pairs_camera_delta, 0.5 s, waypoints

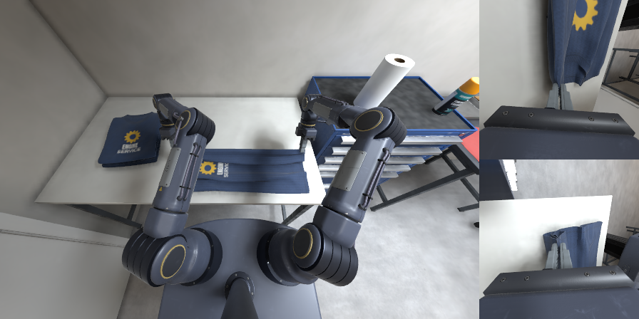R 308 -50 791, 0 85 53, 0 53 -85, 4. L -319 -51 790, 0 85 53, -1 53 -85, 3. Base. Head 0 57. Camera 1535, 0 -54 -84

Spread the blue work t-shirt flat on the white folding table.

R: position x=+0 y=-22 z=+47 rotation rx=+0.7 ry=+0.1 rz=-0.1 grip=-4 | L: position x=+0 y=-23 z=+47 rotation rx=+0.8 ry=-0.1 rz=-0.1 grip=-3 | base forward=+0 left=+0 turn_left=+0.0
